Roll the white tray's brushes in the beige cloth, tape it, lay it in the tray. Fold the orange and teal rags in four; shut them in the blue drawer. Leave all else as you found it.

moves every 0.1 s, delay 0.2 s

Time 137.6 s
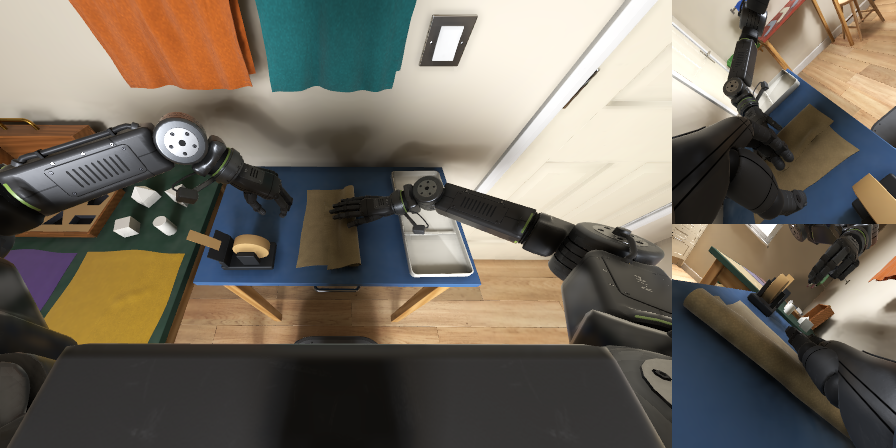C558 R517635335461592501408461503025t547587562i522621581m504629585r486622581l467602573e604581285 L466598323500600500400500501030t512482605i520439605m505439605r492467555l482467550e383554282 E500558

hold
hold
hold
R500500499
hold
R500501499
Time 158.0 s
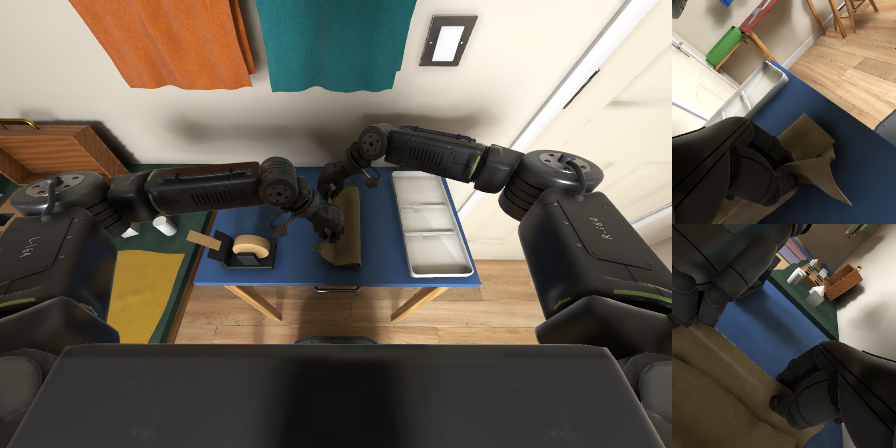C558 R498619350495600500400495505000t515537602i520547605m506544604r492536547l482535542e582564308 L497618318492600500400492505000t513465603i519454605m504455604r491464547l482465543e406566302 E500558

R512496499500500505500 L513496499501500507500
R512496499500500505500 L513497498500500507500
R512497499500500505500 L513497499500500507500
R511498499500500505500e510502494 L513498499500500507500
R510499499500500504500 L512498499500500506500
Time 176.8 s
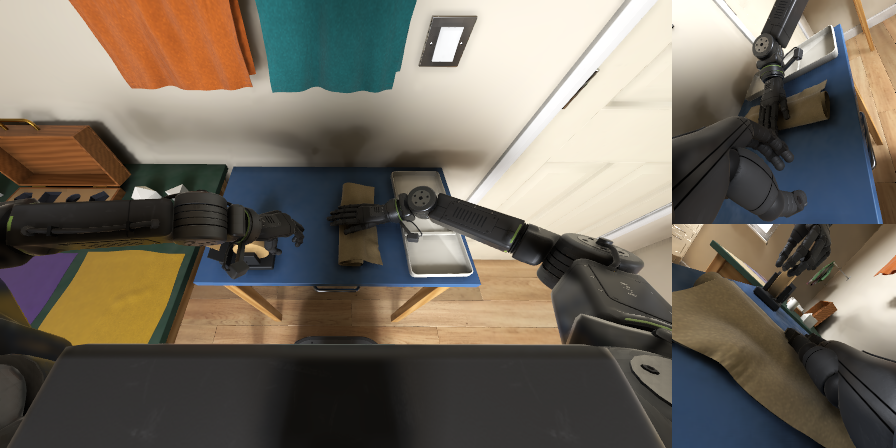C558 R515639333461592500408461505025t547587564i522620581m504629586r485621582l467603572e602585284 L473611308500600500417500444030t513482604i520439605m505440605r491466555l482468550e382555279 E500558

R505487499e506489503
R508487499500500498500
R511490499
R512492499500500498500
R514494499
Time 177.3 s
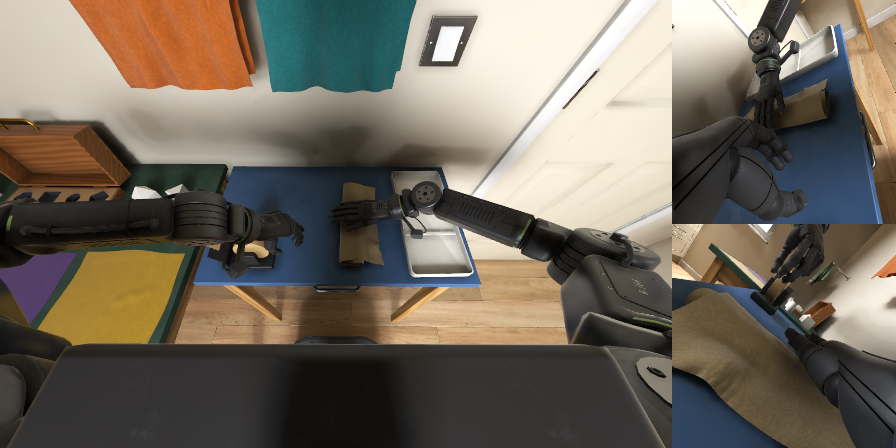C558 R517634333463593501407463505025t547587564i522620581m504629586r485621582l467603572e605580284 L473610308500600500417500444030t513482604i520439605m505440605r491466555l482468550e382555279 E500558

R514495498500500498500
R515496498
R515497498
R516498499500500499500
R516499499
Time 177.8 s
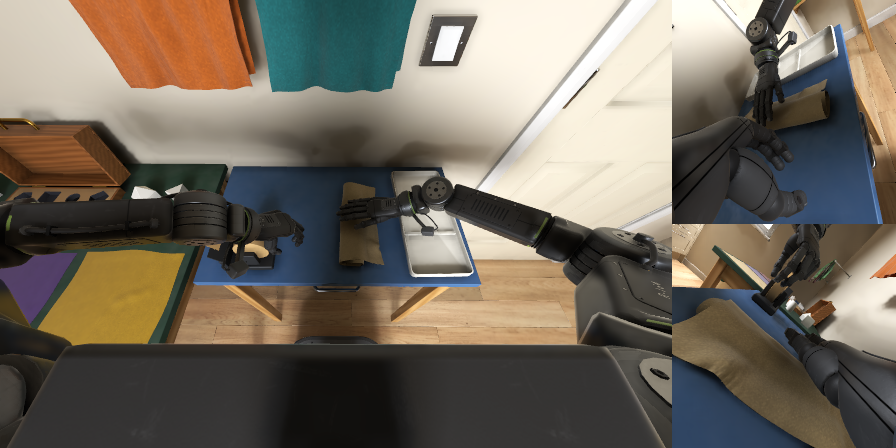C558 R524632333465594501406465505025t547587564i522620581m504629586r485621582l467603572e609578282 L473610308500600500417500444030t513482604i520439605m505440605r491466555l482468550e382555279 E500558

R515501498
R514503498
R512506498
R509509499
R505511499
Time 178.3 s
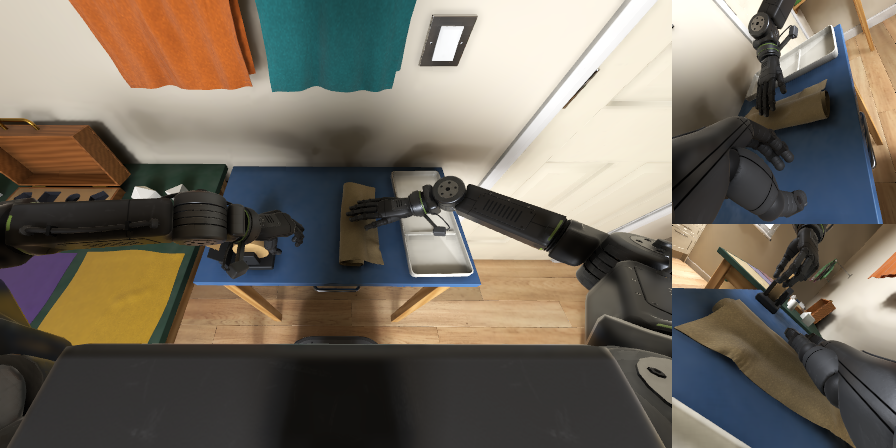C558 R530632333466594501406466505025t547587564i522620581m504629586r485621582l467603572e611578279 L473610308500600500417500444030t513482604i520439605m505440605r491466555l482468550e381555279 E500558

R502510499
R500507499
R499505499
hold
hold
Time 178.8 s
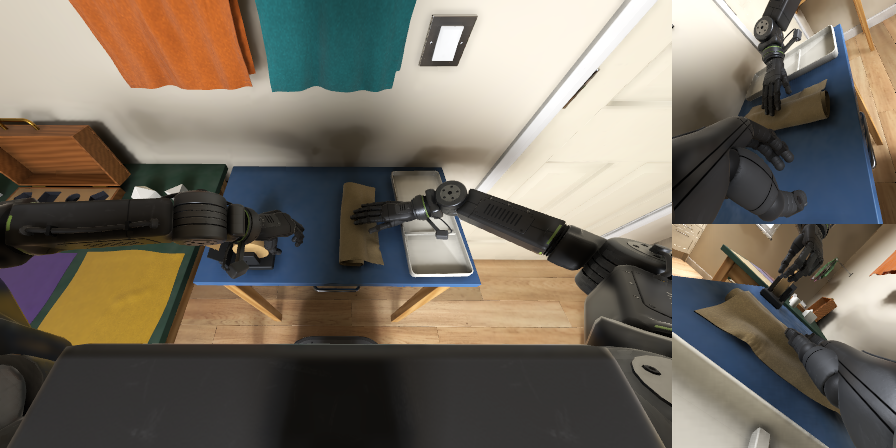C558 R532636333466594500406466505025t547587564i522620581m504629586r485621582l467603572e610579278 L473610308500600500417500444030t513482604i520439605m505440605r491466555l482468550e381555279 E500558

hold
R500500499
R500501499
hold
R500501499
hold
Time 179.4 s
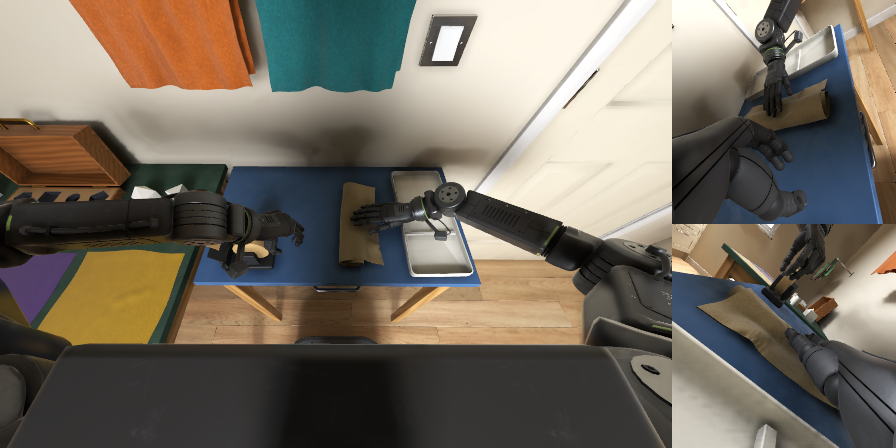C558 R531637333466594500406466505025t547587564i522620581m504629586r485621582l467603572e610580278 L473610308500600500417500444030t513482604i520439605m505440605r491466555l482468550e381555279 E500558

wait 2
R500500499
R500501499
hold
R500501500
hold
R500500499
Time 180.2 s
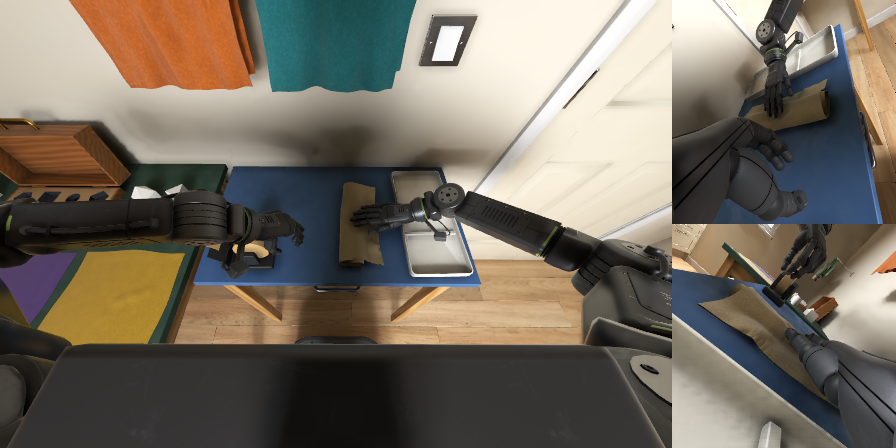C558 R531638333466594500406466505025t547587564i522620581m504629586r485621582l467603572e610580278 L473610308500600500417500444030t513482604i520439605m505440605r491466555l482468550e381555279 E500558

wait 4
R500500499
hold
R500501499
hold
hold
hold
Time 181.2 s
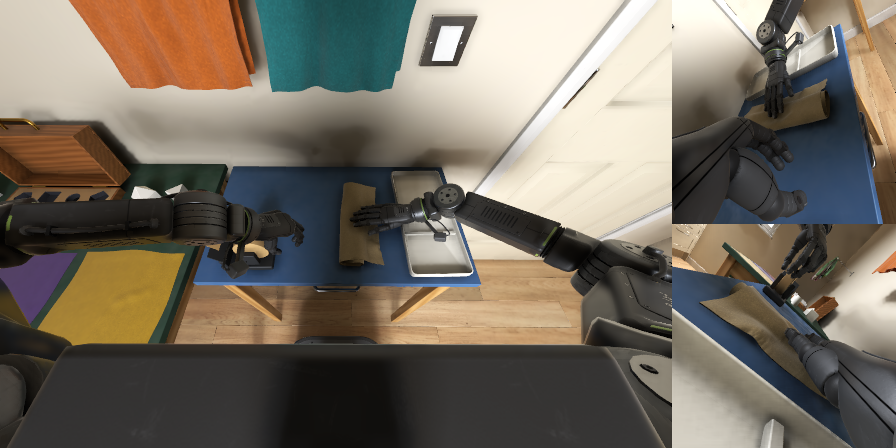C558 R531638333466594500406466505025t547587564i522620581m504629585r485622582l467603572e610580278 L473610308500600500417500444030t513482604i520439605m505440605r491466555l482468550e381555279 E500558

hold
R499501499
R498501499
R497501500
R495501500
R494500500
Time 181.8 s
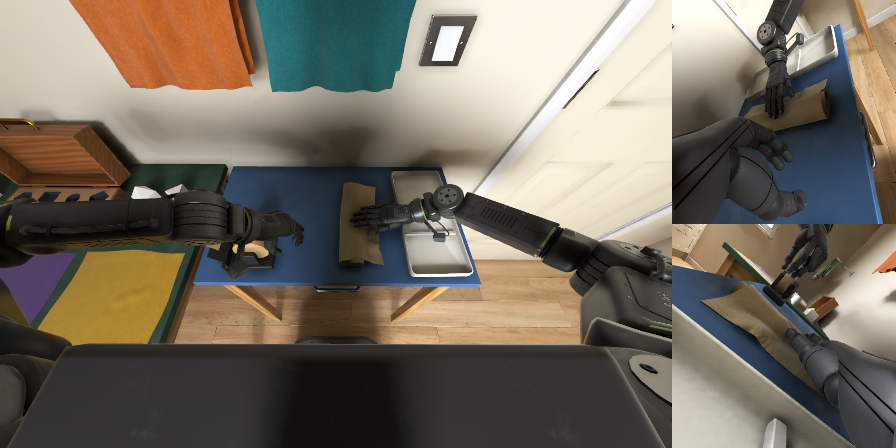C558 R531639333465594501406465505026t547587564i522620581m504630585r485622582l467603572e610581278 L473610308500600500417500444030t513482604i520439605m505440605r491466555l482468550e381555279 E500558

R493500499
R493500499
R493500499e497498505
R493500499
R493500499
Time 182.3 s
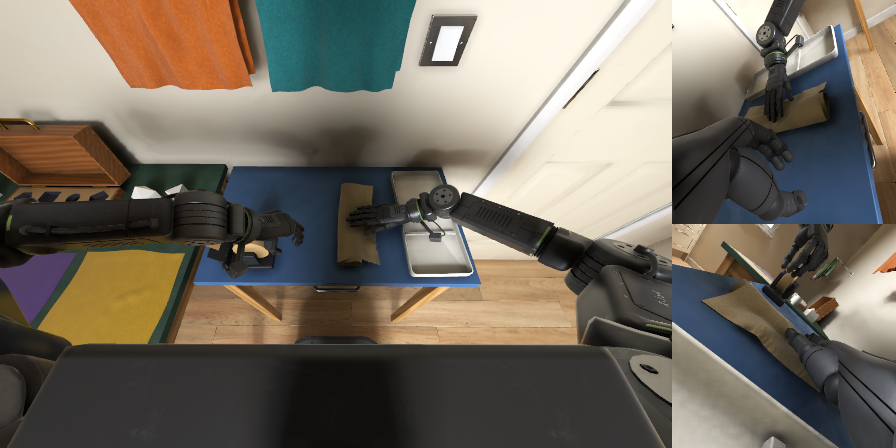C558 R528639333465594501406465505026t547587564i522620581m504630584r485622582l467603572e608581279 L473610308500600500417500444030t513482604i520439605m505440605r491466555l482468550e381555279 E500558

R493500499
R493500500
R493500500
R493500500
R494500499
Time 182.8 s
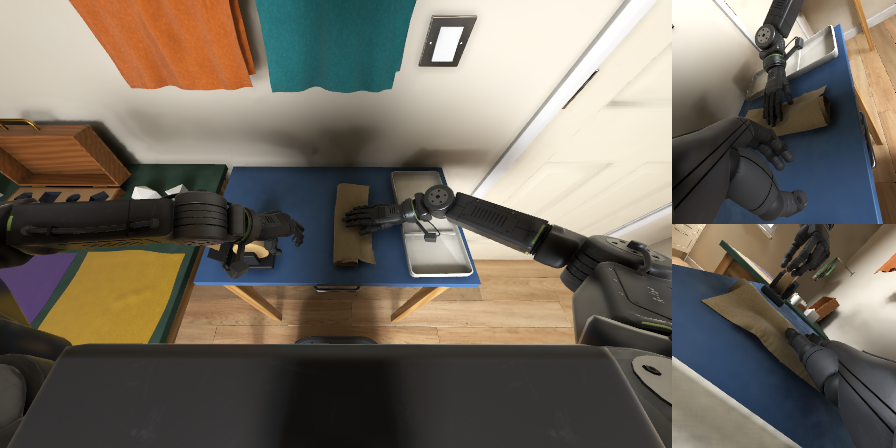C558 R525639333465594501406465505026t547587564i522620581m504630584r485622582l467603572e607581281 L473610308500600500417500444030t513482604i520439605m505440605r491466555l482468550e381555279 E500558

R495500499
hold
R498500499
hold
hold
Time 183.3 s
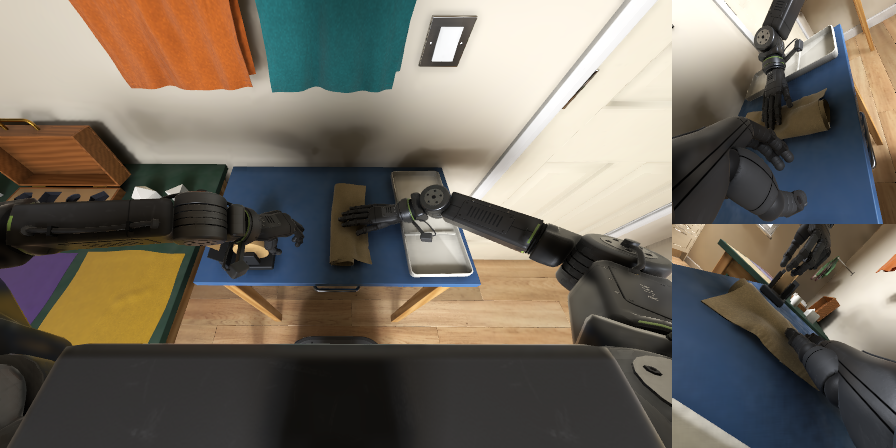C558 R523639333465594501406465505026t547587564i522620581m504630584r485622582l467603572e606582282 L473610308500600500417500444030t513482604i520439605m505440605r491466555l482468550e382555279 E500558

R499500500
hold
hold
R500500499
R500499499
R500496499
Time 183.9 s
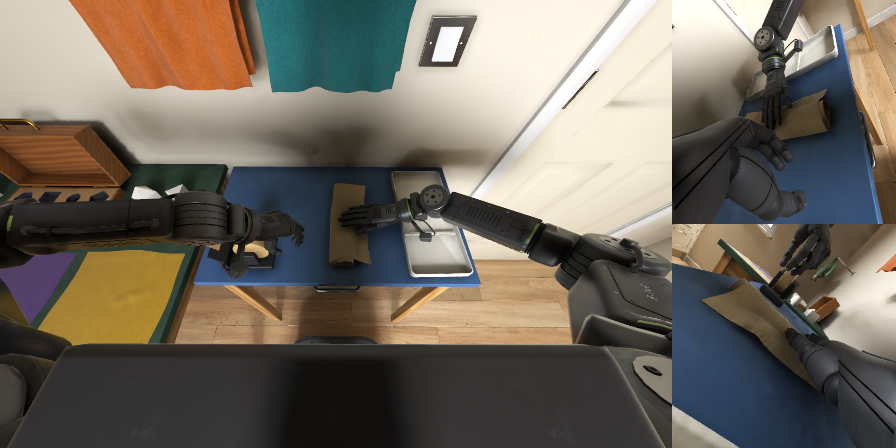C558 R523639333465594501406465505026t547587564i522620581m504630584r485622582l467603572e606582282 L473610308500600500417500444030t513482604i520439605m505440605r491466555l482468550e382555279 E500558

R500491499
R500484499
R500479499
R498475499500500499500
R496473499500500498500
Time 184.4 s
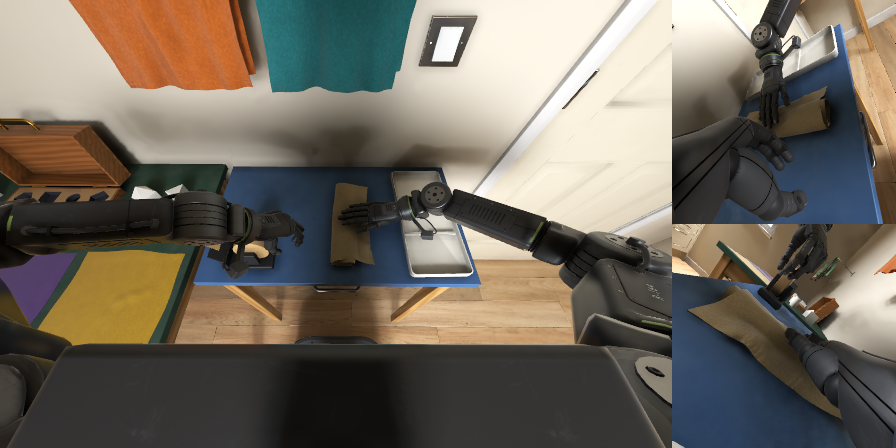C558 R523635333466594501406466505025t547587564i522620581m504629585r485622582l467603572e608580282 L473610308500600500417500444030t513482604i520439605m505440605r491466555l482468550e382555279 E500558

R493472499500500496500e502481510
R490472499500500494500
R487473499500500492500
R484475498500500491500
R482476499500500491500
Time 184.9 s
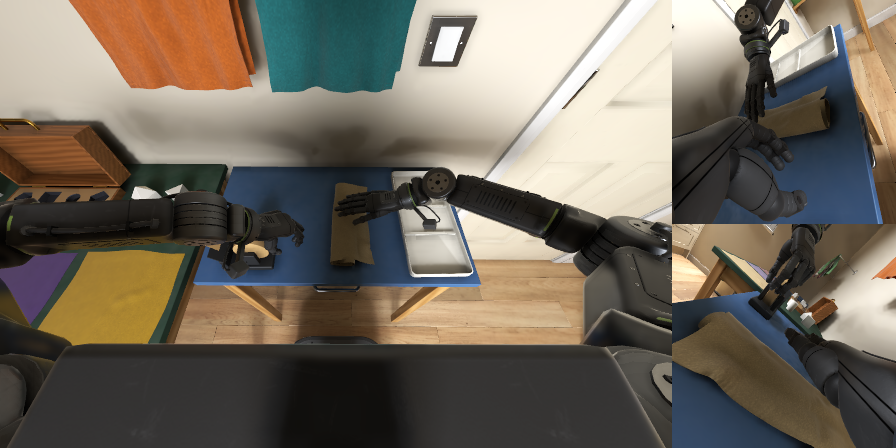C558 R520623333472596500404472505025t547587564i522620581m504629585r485622582l467603572e608572286 L473610308500600500417500444030t513482604i520439605m505440605r491466555l482468550e382555279 E500558

R480479499500500492500
R480482499500500493500
R482486499500500495500
R487490499500500496500
R491494499
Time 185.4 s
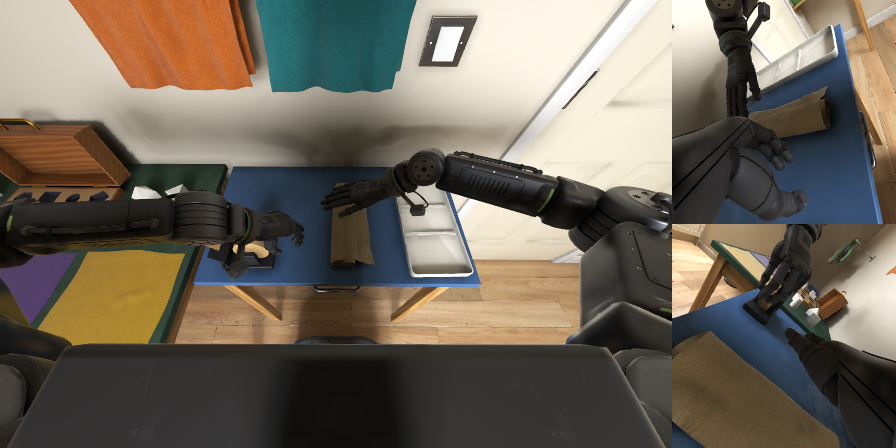C558 R513615333484599500401484505025t547587564i522620581m504629585r485622582l467603572e604566293 L473610308500600500417500444030t513482604i520439605m505440605r491466555l482468550e382555279 E500558

R495497499
hold
hold
hold
hold
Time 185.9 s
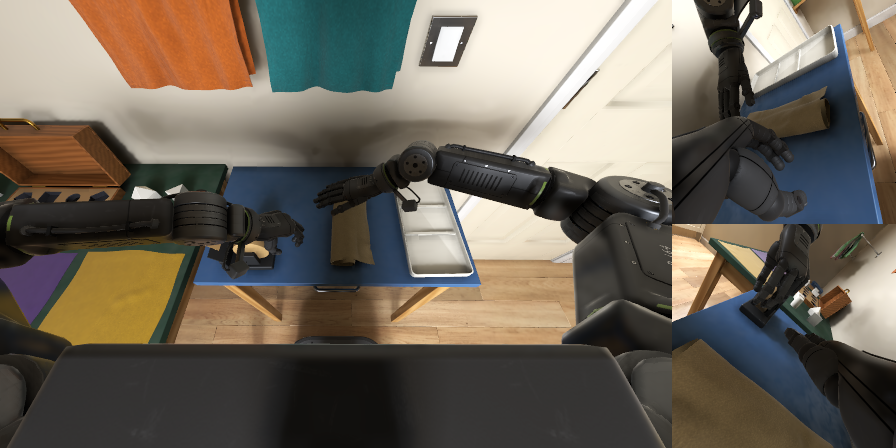C558 R510614333486599500401486505025t547587564i522620581m504629585r485622582l467603572e602565295 L473610308500600500417500444030t513482604i520439605m505440605r491466555l482468550e382555279 E500558

Rt508494503i500496505m500498502r500499501
Rt518472518i500491511m500489510r501479515l500495505
Rt510446533i499478519m501477516r503441517l505466516
Rt481426538i498477517m501467516r505418488l513437501
Rt455427525m501474510r505435460l514439476
Rt458450510i499487506m501483504r503469458l506463465
Rt475473499l505490473
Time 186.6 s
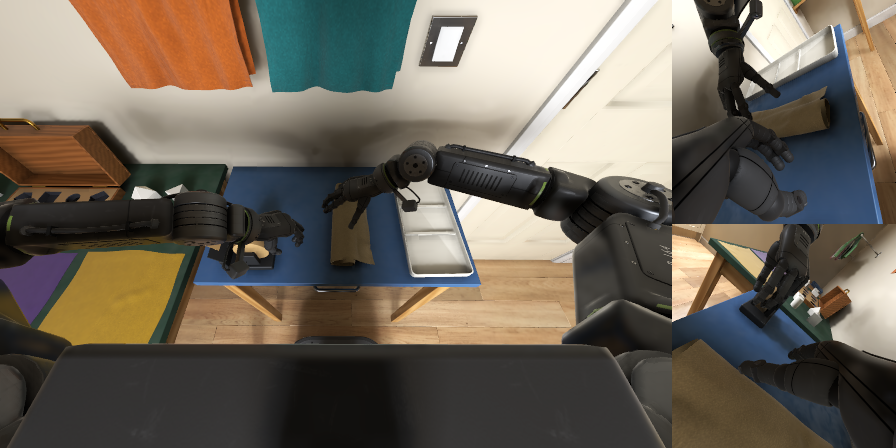C558 R510614333486599500401486505068t542516605i520596601m505597604r491539579l477543577e602565295 L473610308500600500417500444030t513482604i520439605m505440605r491466555l482468550e382555279 E500558

Rr500500493l504499490
Rt493503500i500493502m500496500l501500496
R500501499t495511501i500488501m500491500r500500499
R501503499t496513501i500485501m500488500
R501505500t499511500i500488500m500488500
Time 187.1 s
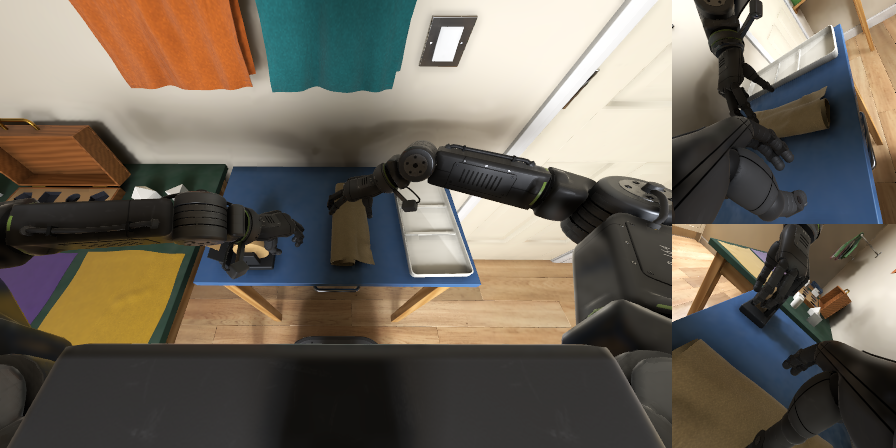C558 R510614333486599500401486505078t514495604i520583605m505587605r491534556l482533551e602565295 L473610308500600500417500444030t513482604i520439605m505440605r491466555l482468550e382555279 E500558

R502507500t499507500i500489500m500488500
R501509500t500506500i500495500m500488500
R501510500t500508500i500495500m500495500
R501510500t500502500i500497500m500495500
R501510500t500503500m500497500
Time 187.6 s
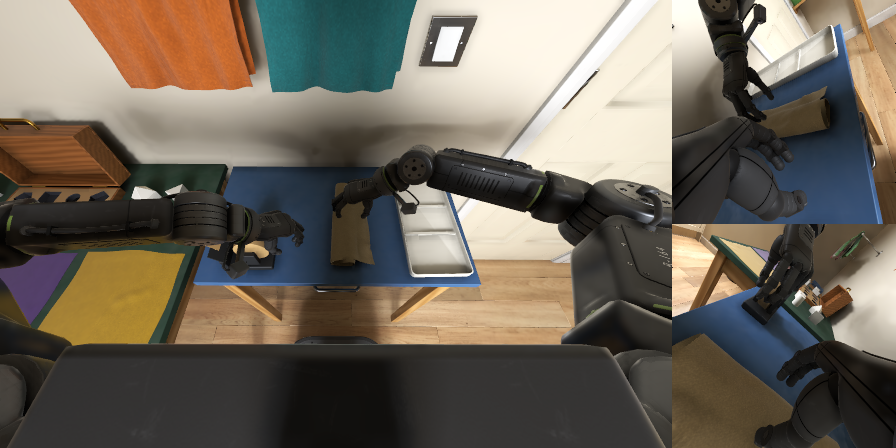C558 R511617333486599500401486505047t513509605i520568605m505569605r492534556l482533551e602566295 L473610308500600500417500444030t513482604i520439605m505440605r491466555l482468550e382555279 E500558

R501510500t500503500i500498500l500500499
R501510500t501519497i499491499m500492498r500500498l500500498e498501501
R501510500t500502500i500499500m500499500r500501500l500500499
R501510499t500498500i500502500r500501500
R501510499r500500501
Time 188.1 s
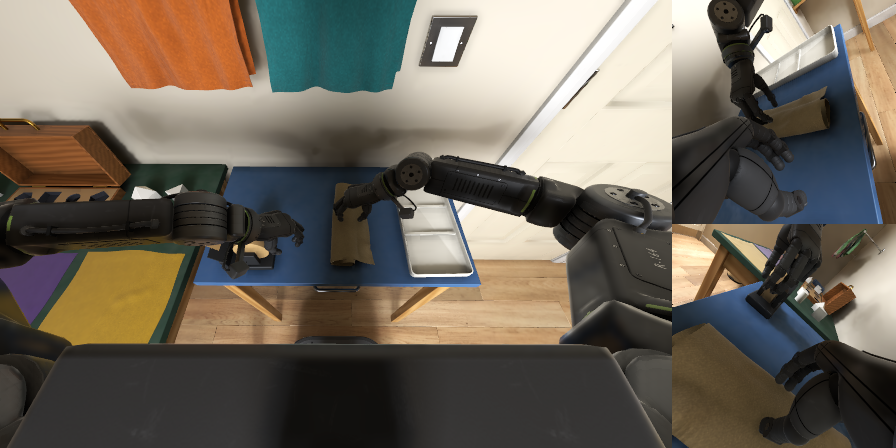C558 R511623334486599500401486505031t513519604i520562605m505563605r492534555l482533549e601568295 L473611308500600500417500444030t513482604i520439605m505440605r491466555l482468550e382555279 E500558

R501510499i500502500
R501509499
R501508499
R500505499
R500503499
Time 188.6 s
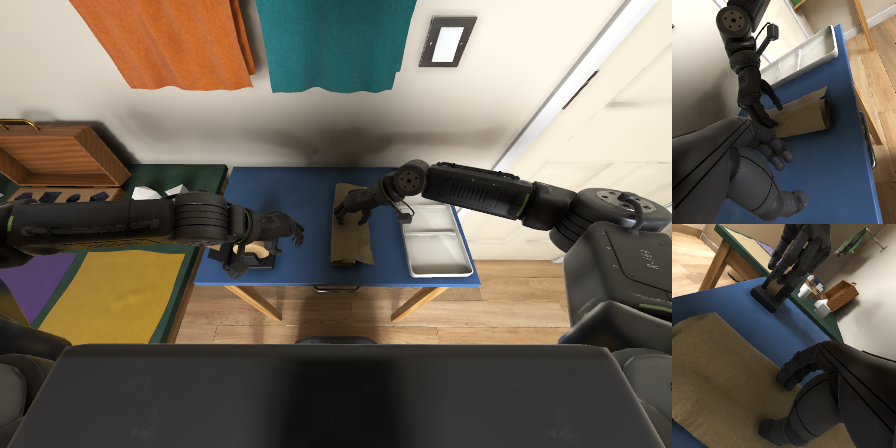C558 R511627334486599500401486505039t513513605i520566605m505565605r492534556l482533549e601570295 L473611308500600500417500444030t513482604i520439605m505440605r491466555l482468550e382555279 E500558

hold
hold
hold
R499500499t500506500i500495500m500495500
R498500499
Ri500495500m500495500
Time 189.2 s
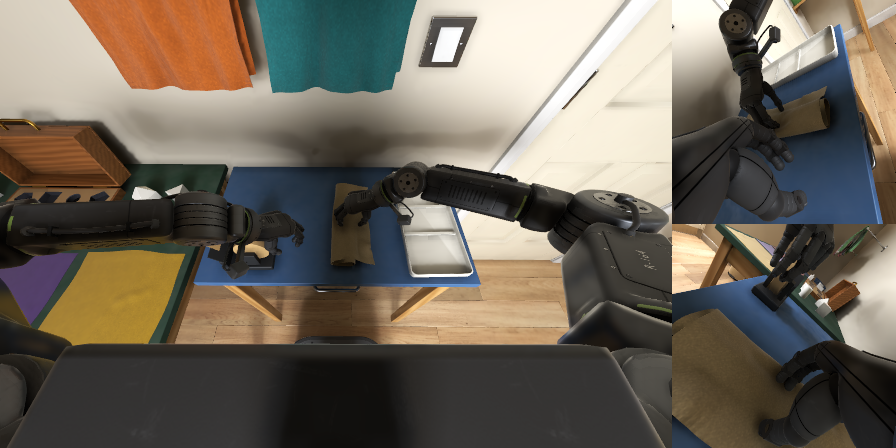C558 R511627334486599500401486505039t513513605i520566605m505565605r492534556l482533549e600571295 L473611308500600500417500444030t513482604i520439605m505440605r491466555l482468550e382555279 E500558

R498499499t500505500i500495500m500495500
R498499499t500505500i500495500m500495500
R497499499i500495500m500495500
Rt500505500i500495500m500495500
R497500500t500505500i500495500m500495500
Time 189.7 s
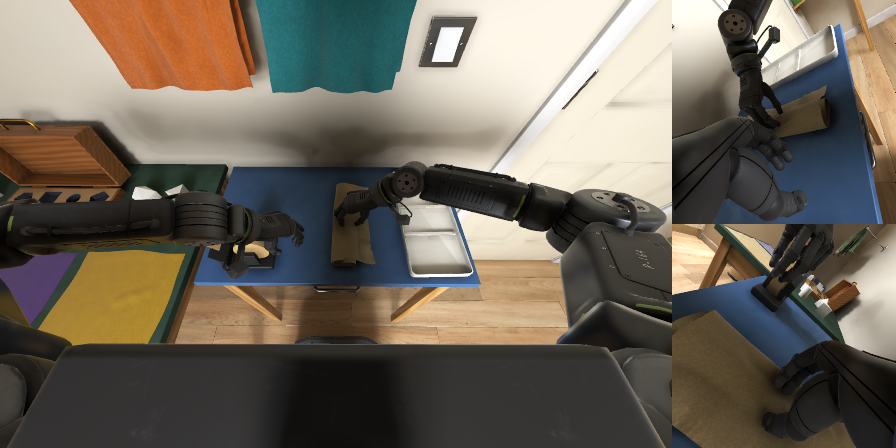C558 R510627334486599500401486505022t513522605i520557605m505557605r492534556l482533549e600571295 L473611308500600500417500444030t513482604i520439605m505440605r491466555l482468550e382555279 E500558

Rt500505500i500495500m500495500
R497499500t500506499i500494500m500495500
Rt500508499i500494500m500495500
R497499499t500508499i500494500m500495500
R497500499i500493500m500495500
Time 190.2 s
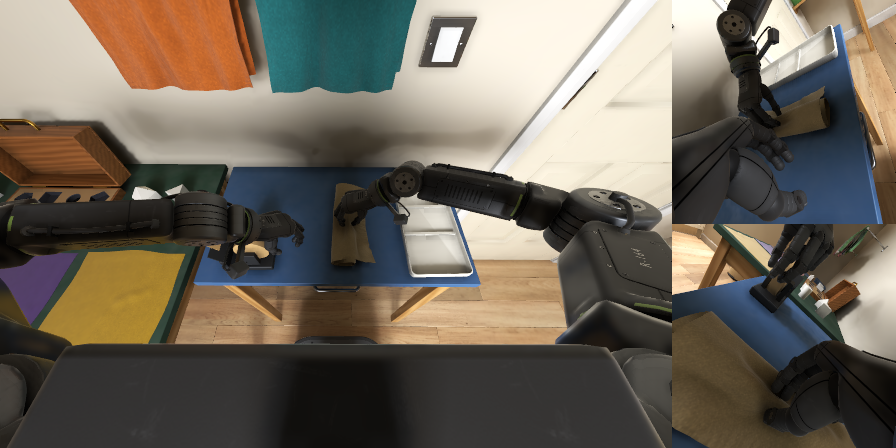C558 R509627334486599500401486505013t513525605i520551606m505551605r492534556l482533549e599571296 L473611308500600500417500444030t513482604i520439605m505440605r491466555l482468550e382555279 E500558

R497500499t500502499i500493499m500494499
R497500499i500492498m500493499
Ri499492498m500493499
R498500499m500494499
Rt500504499i499496499m499494499
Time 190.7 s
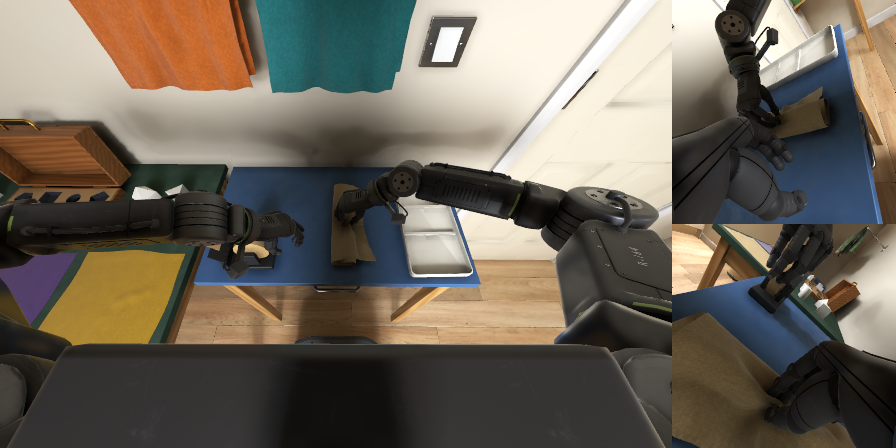C558 R508627334486599500401486505006t513525605i521543606m506545606r492534556l482533549e598571296 L473611308500600500417500444030t513482604i520439605m505440605r491466555l482468550e382555279 E500558

Rt501512497i498497499m499496498r500500499
Rt501519495i498495498m499494496r500500497l501501498
Rt502525492i497492497m499491495
Rm499491495
Rr500500498l500500498
